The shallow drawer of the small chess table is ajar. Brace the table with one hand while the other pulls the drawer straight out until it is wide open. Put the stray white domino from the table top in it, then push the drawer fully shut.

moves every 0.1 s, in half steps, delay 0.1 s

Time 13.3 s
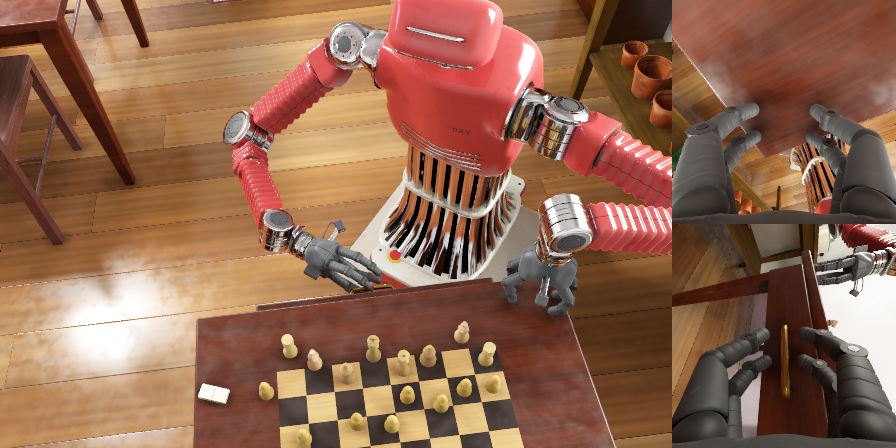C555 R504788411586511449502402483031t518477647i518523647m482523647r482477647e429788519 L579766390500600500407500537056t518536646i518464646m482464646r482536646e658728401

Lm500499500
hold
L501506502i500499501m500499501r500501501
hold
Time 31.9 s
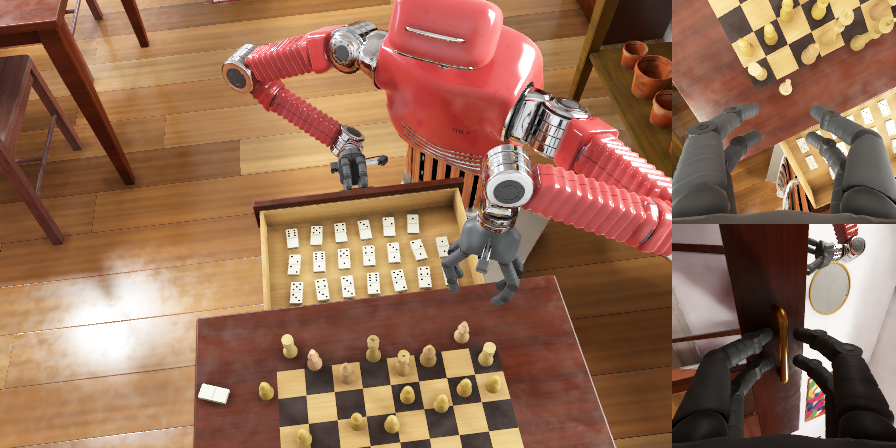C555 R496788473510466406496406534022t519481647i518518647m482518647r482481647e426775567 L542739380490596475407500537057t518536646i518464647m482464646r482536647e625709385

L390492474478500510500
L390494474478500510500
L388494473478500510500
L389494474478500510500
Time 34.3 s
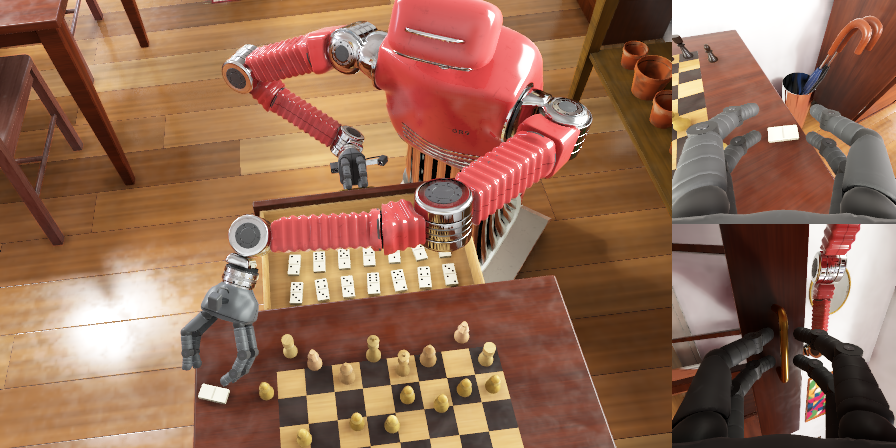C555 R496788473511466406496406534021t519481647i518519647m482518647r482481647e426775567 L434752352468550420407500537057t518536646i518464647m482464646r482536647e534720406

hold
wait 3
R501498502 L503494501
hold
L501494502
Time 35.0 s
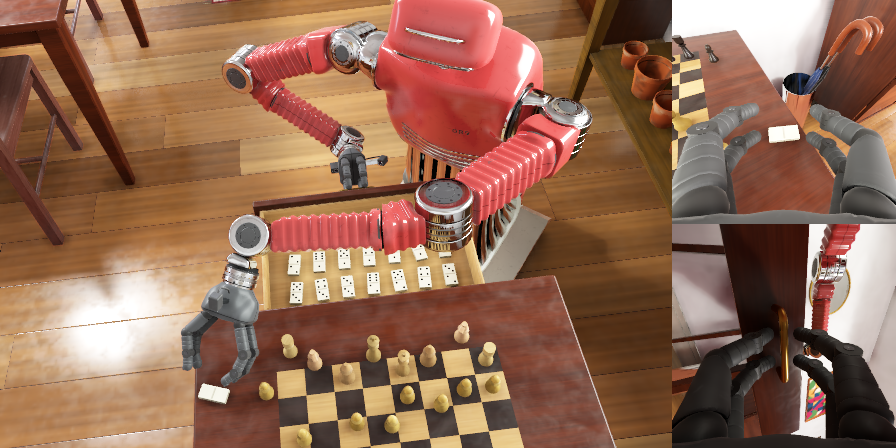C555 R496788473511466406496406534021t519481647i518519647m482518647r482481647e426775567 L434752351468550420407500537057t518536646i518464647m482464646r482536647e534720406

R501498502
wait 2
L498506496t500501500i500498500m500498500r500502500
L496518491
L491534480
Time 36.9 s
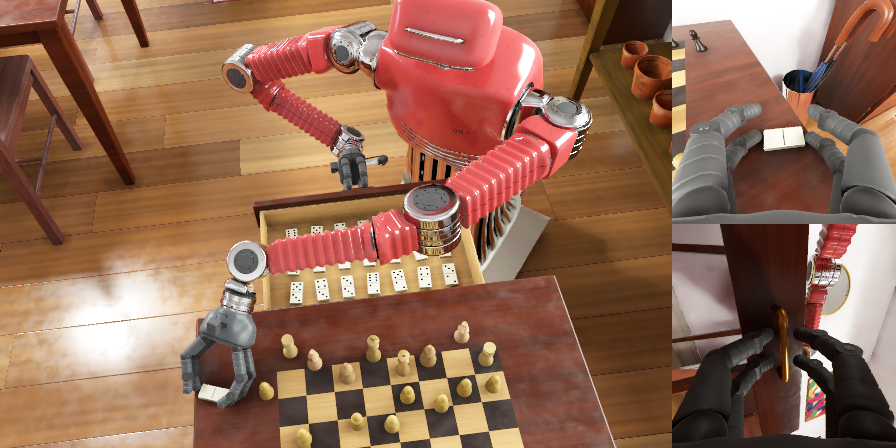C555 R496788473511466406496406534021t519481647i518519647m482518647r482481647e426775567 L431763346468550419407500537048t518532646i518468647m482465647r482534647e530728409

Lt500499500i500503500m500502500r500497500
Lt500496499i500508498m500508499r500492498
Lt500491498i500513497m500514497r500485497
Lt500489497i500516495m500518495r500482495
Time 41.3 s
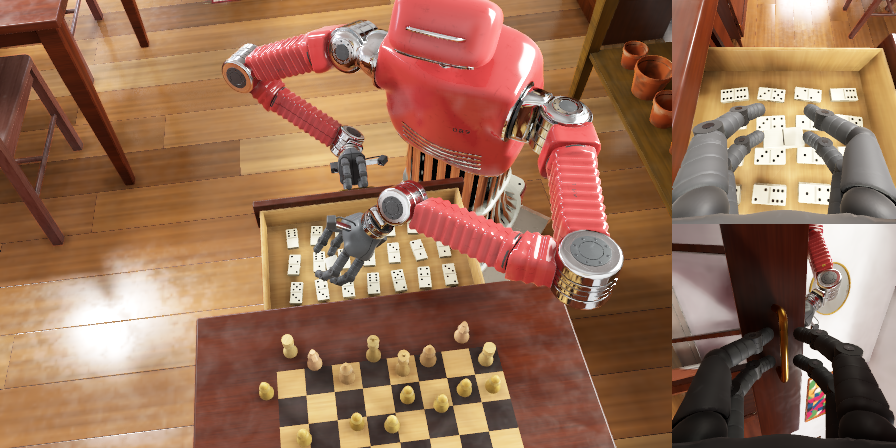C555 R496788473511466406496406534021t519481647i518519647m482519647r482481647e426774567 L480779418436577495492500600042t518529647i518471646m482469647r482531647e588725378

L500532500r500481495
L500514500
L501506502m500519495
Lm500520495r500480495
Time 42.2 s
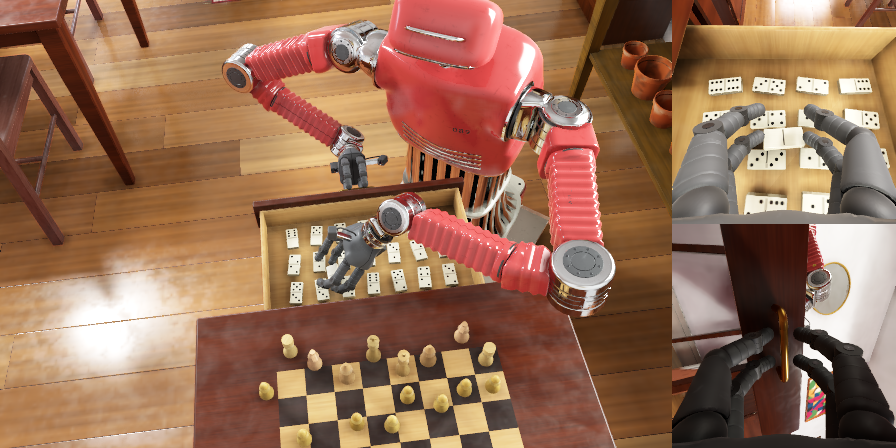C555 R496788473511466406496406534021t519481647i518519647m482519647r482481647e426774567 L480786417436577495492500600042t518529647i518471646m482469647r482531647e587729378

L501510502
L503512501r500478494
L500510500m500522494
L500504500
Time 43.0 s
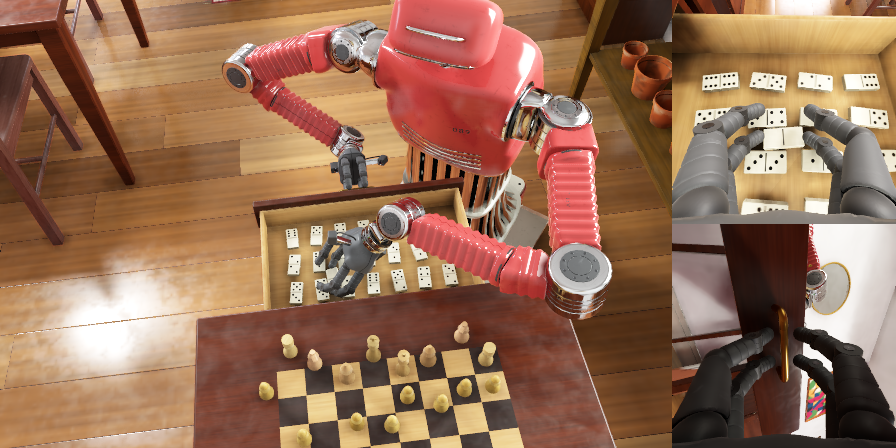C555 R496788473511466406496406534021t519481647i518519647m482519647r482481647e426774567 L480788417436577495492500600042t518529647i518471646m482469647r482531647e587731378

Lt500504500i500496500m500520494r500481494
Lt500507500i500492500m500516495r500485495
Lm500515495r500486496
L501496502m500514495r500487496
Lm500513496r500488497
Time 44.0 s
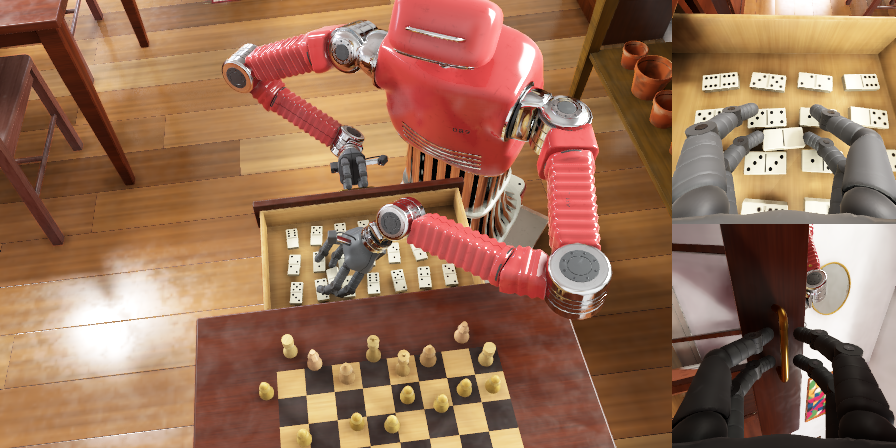C555 R496788473511466406496406534021t519481647i518519647m482519647r482481647e426774567 L480788418436577495492500600057t518536647i518463646m482468645r482532646e587731378

L500492500m500507499r500493499
L500484500r500494499
L500466500m500506499e504476498
L501448502m500505500r500495500e504462500
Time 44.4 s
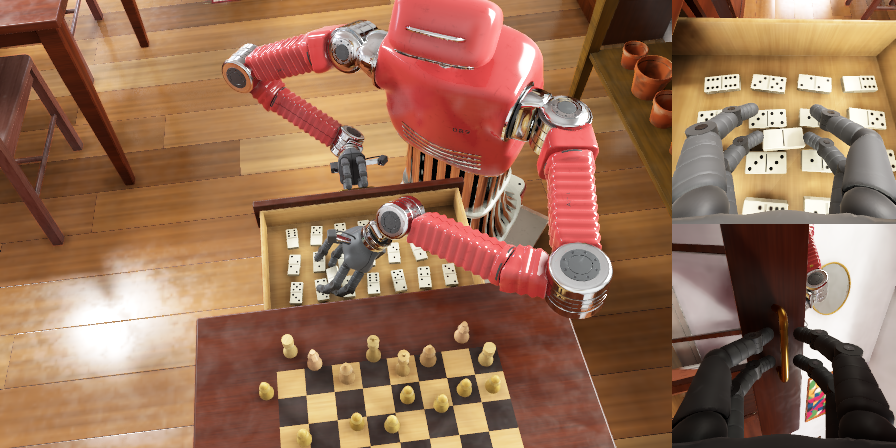C555 R496788473510466406496406533021t519481647i518519647m482519647r482481647e426774567 L480786417436577495492500600057t518536647i518463646m482468646r482532646e587729378

R500496496 L505428502m500504500r500496500e510452502
R502496488 L510408502m500504500r500497500e517448504
R504498474 L526406504m500503500r500498500e530450504
R505498461 L544410505m500502500e546448506
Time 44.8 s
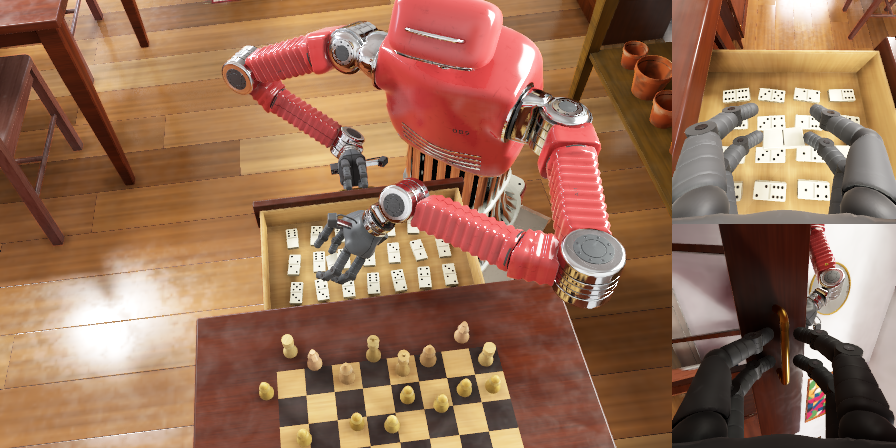C555 R497789471511467406496406533018t519484645i518519647m482519647r482483646e426776566 L482769418436577495492500600057t518536647i518463646m482467646r482532646e590719379

R507494440503500501500 L557424506r500499500
R509492415509500500500t500495503 L557440506m500501500r500499500
R512490401516500502500r500495502 L544458505m500501500r500501500
R513490390519500503500t499492504r500494503 L530472504m500499500
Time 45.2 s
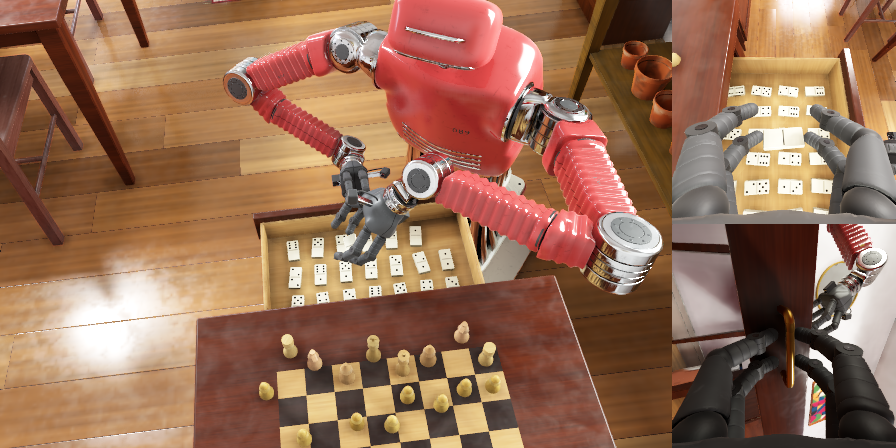C555 R498789457511473404497404527016t519486645i518519647m482519647r482485645e427781558 L493757419436577495492500600057t518536647i518463646m482467646r482533646e601712380

R512492383520500502500t499491504r500493503e504538413 L516484502r500501500
R513494381522502501500r500492503e504534398 Lm500498500r500501500
R512496383525502502500t500490504 Lm500497500r500502500
R512496381526500504500t500489504r500491503
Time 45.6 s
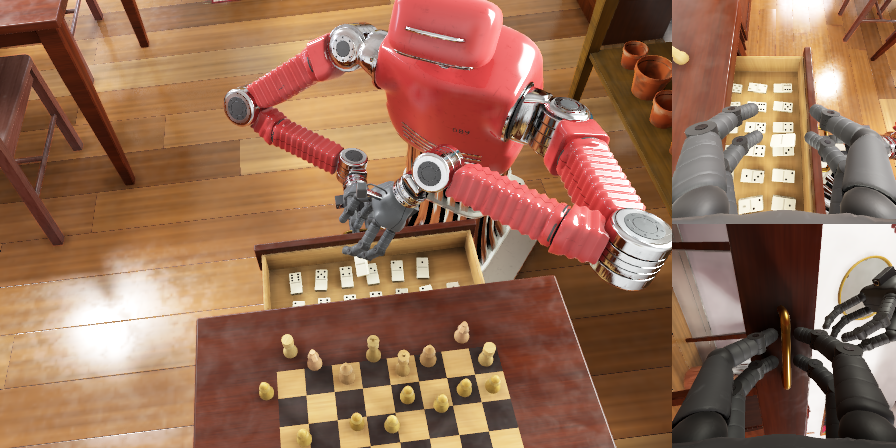C555 R501788436511488401498401512016t518486645i518519647m482519647r482485645e427787541 L495755419436577495492500600057t518536647i518463646m482466646r482534646e603711380

R512498381521500504500t500488504r500490504 Lr500502500
R512500383514500503500t500487504r500489504
R510502389509502500500t500487503
R509502400t500488503r500489503
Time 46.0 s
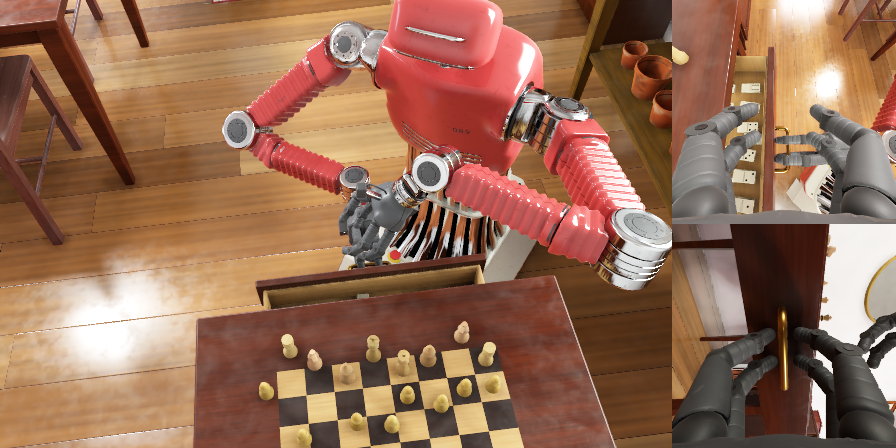C555 R503788414512499401500400501021t518481647i518519647m482519647r482483647e429788520 L495755419436577495492500600057t518536647i518463646m482464646r482536646e603711380

R507500416t500490502
R505502432
R505502447t500492502
R504502455t500493502r500491502
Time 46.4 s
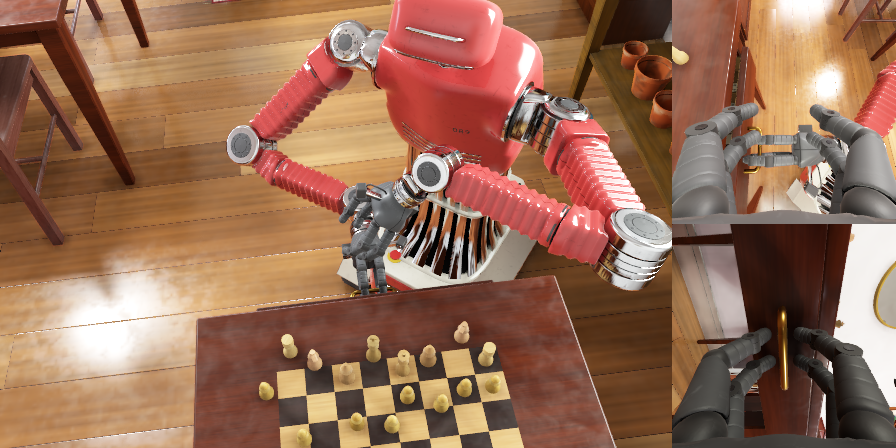C555 R504788401511500401499400500024t518478647i518519647m482519647r482481647e432789509 L495755419436577495492500600057t518536647i518463646m482464646r482536646e603711380

R504500459t500494502
R502500460t500495501
R503500462500500500500t500496501
R503500466
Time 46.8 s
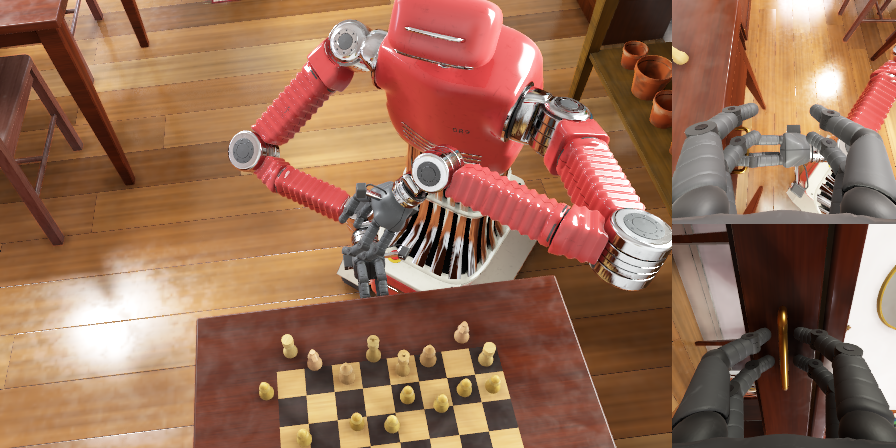C555 R505788395511500401500400500024t518478647i518518647m482518647r482480647e434788505 L495755419436577495492500600057t518536647i518463646m482464646r482536646e603711380

R502502475t500497501r500493502
Rt500504499i500494498m500494498r500504499
R501500478t500512496i500485495m500485495r500515495
Rt500519493i500475490m500475490r500525490
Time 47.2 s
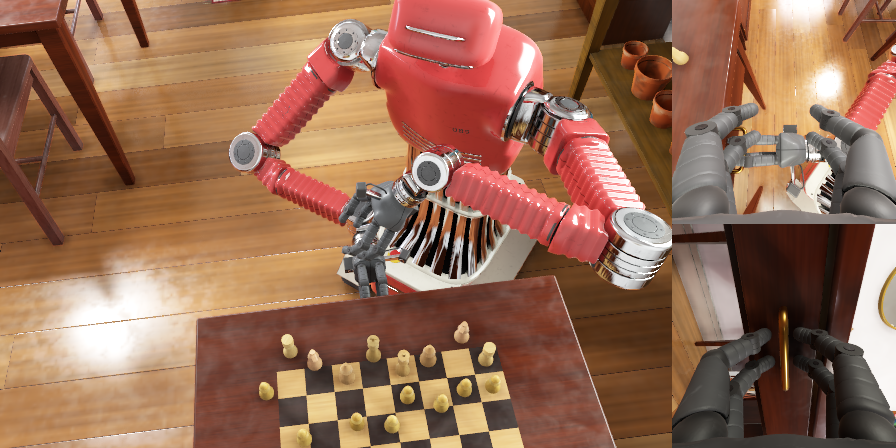C555 R505789394511501401500400499016t518482645i518514645m482514645r482484645e434788504 L495755419436577495492500600057t518536647i518463646m482464646r482536646e603711380

Rt500519492i500475488m500475488r500526488
R500488491t500511495i500486492m500486492r500515492 Lt500502500i500499500m500498500r500502500
R500490504t500496502i500505501m500502500r500499500
R497494528t500483504i500522505m500520504r500482504
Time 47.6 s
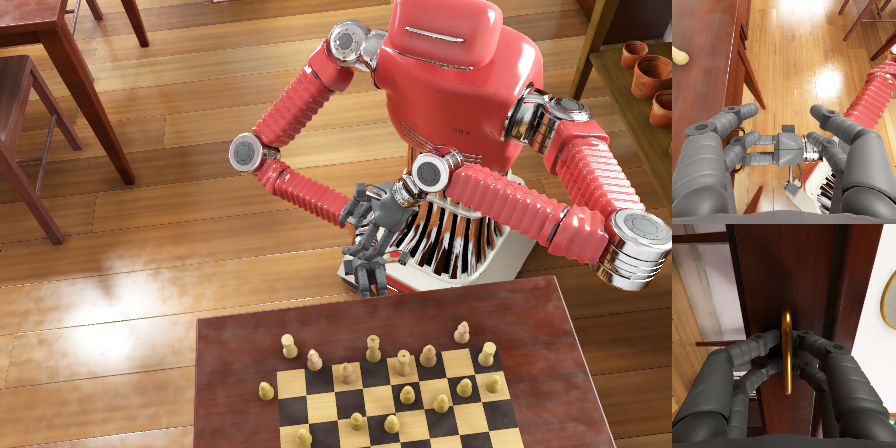C555 R505789394511501401500400499000t518490642i518503640m482505641r482493642e434788504 L495755419436577495492500600059t518537647i518463646m482463646r482537646e603711380

R493498560t500479505i500528506m500525505r500476505
R491498580
R491498585
R494496572
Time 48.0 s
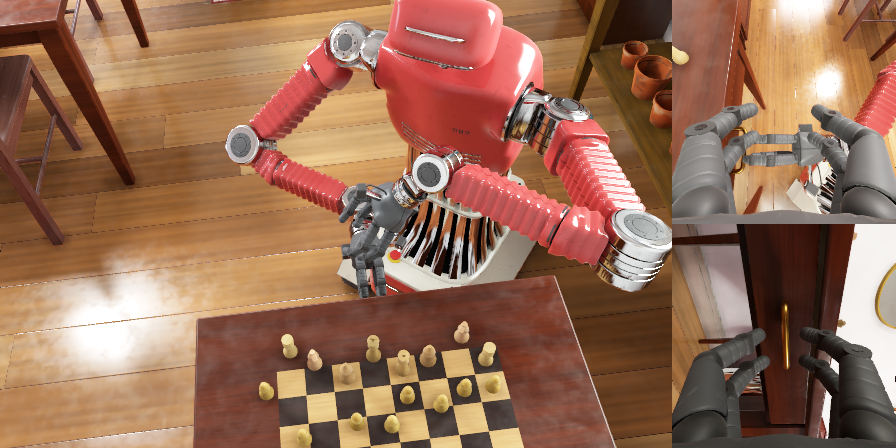C555 R503789408511500401500400500043t518470647i518529646m482528646r482471647e431788515 L495755419436577495492500600059t518538647i518463646m482462646r482538646e603711380

R497498554m500502500
R498498529
hold
R499496503
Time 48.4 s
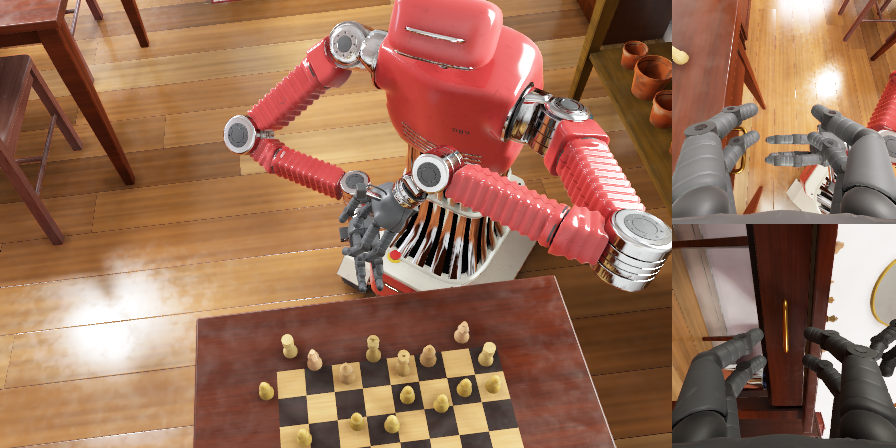C555 R503789415511500401500400500045t518470647i518530646m482530646r482470647e429788521 L495755419436577495492500600059t518538647i518463646m482462646r482538646e603711380

hold
hold
hold
hold
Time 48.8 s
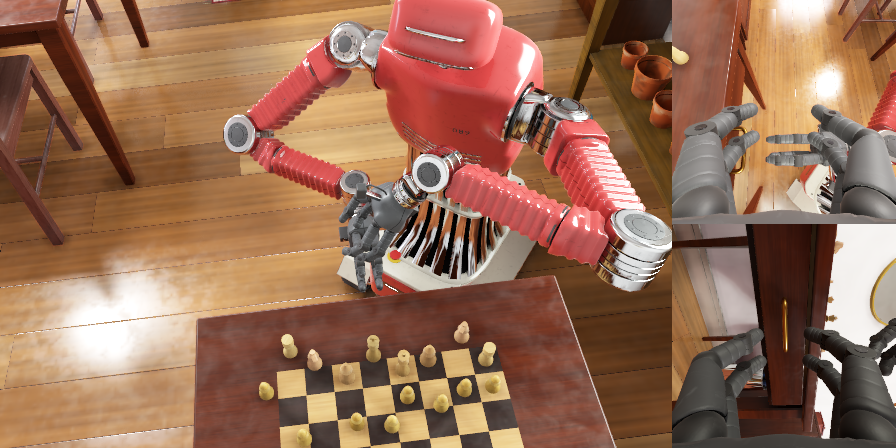C555 R503789415511500401500400500045t518470647i518530646m482530646r482470647e429788521 L495755419436577495492500600059t518538647i518463646m482462646r482538646e603711380

hold
hold
hold
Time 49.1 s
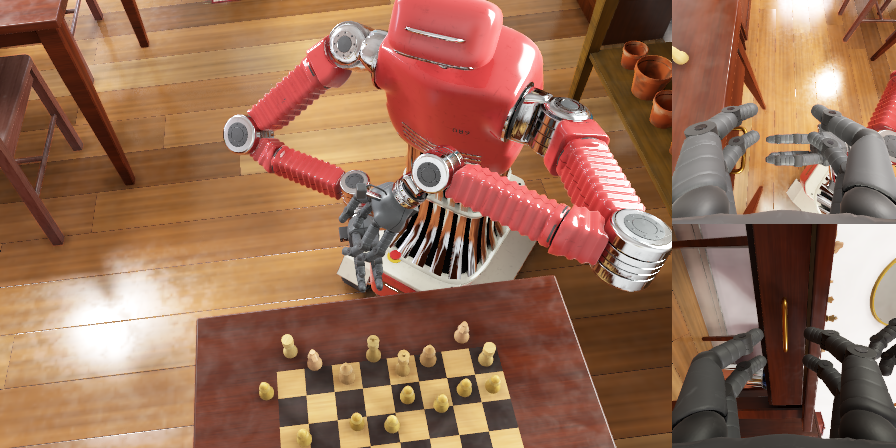C555 R503789415511500401500400500045t518470647i518530646m482530646r482470647e429788521 L495755419436577495492500600059t518538647i518463646m482462646r482538646e603711380

hold
hold
hold
hold
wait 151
done
